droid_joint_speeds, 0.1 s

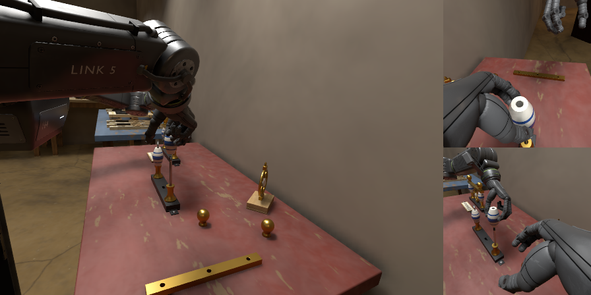R joints 112 86 -105 125 127 -57 3, 372 -209 276, -35 44 -83, 78 63 0, 46, tips 12 10 105, 20 68 105, 5 69 105, -9 34 55, -18 32 50. L joints 66 36 -63 113 88 -66 34, 418 -14 218, -44 -30 -85, -67 74 9, 33, tips 10 -13 105, 19 -58 105, 3 -59 103, -8 -34 56, -18 -33 50. Torso joints 719. Camera 336 -674 386, 33 91 -27, 94 -32 7

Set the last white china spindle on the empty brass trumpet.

[0.00, 0.00, 0.00, 0.00, 0.00, 0.00, 0.00, 0.43, 0.000, 0.000, 0.000, 0.000, 0.000, 0.000, 0.000, 0.000, 0.000, 0.000, 0.000, 0.000, 0.000, 0.000, 0.000, -0.04, 0.00, -0.02, -0.02, -0.03, 0.03, -0.04, 0.77, 0.000, 0.000, 0.000, 0.000, 0.000, 0.000, 0.000, 0.000, 0.000, 0.000, 0.000, 0.000, 0.000, 0.000, 0.000, 0.000]
